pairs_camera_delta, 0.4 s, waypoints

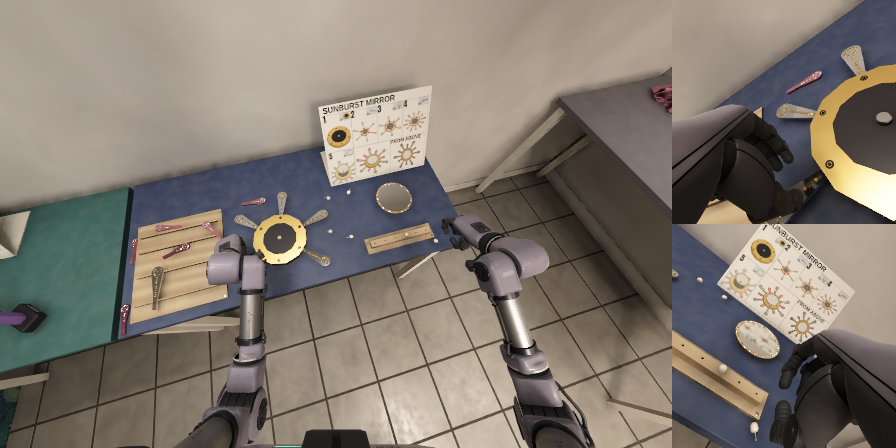R 352 38 698, -3 29 96, -25 -93 27, 4, tips 15 33 108, 22 60 110, 5 43 74, -11 40 66, -27 38 60. L -311 99 758, -2 41 91, 49 80 -35, 29, tips 15 -25 124, 22 -69 126, 5 -69 126, -11 -40 66, -27 -38 59. Base. Head 0 66. Camera 786, 0 -41 -91

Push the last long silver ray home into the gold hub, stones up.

R: position x=+0 y=+0 z=+0 grip=-1 thumb thumb_x=+0 thumb_y=+0 thumb_z=+0 index index_x=+0 index_y=+0 index_z=+0 middle middle_x=+0 middle_y=+0 middle_z=+0 ring ring_x=+0 ring_y=+0 ring_z=+0 little little_x=+0 little_y=-1 little_z=-1 | L: position x=+0 y=-1 z=-5 rotation rx=-0.1 ry=+0.0 rz=+0.0 grip=-1 thumb thumb_x=+0 thumb_y=+0 thumb_z=+0 index index_x=+0 index_y=+0 index_z=+0 middle middle_x=+0 middle_y=+1 middle_z=+0 ring ring_x=+0 ring_y=+0 ring_z=+0 little little_x=+0 little_y=+0 little_z=-1 | base forward=+0 left=+0 turn_left=+0.0
